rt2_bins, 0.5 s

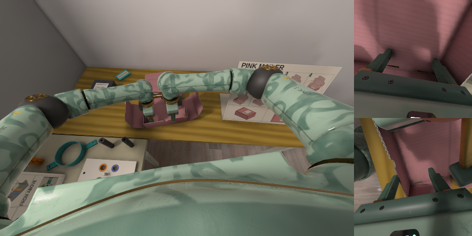R 429 -27 862, 6 0 -100, 100 2 6, 70. L 467 84 795, 0 0 -100, -100 -3 0, 95. Base. Head -8 62. Camera 118 -10 1379, 47 -7 -88, -14 -99 0

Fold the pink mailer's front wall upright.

0 109 128 118 127 141 128 93 128 128 128 128 128 128 34 128 128 128 128 128
